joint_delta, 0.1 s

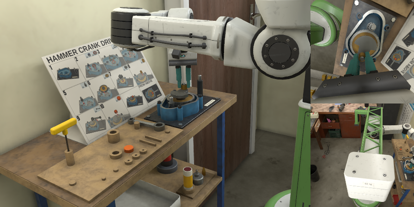R joints 74 94 98 85 -94 -83 -15, 85 -461 959, 0 0 -100, 60 -80 0, 21. Torso joints 403. Base. Camera 983 283 1376, -65 -65 -38, -68 73 -7

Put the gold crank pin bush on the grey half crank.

R500496502499504502500480 B500500500
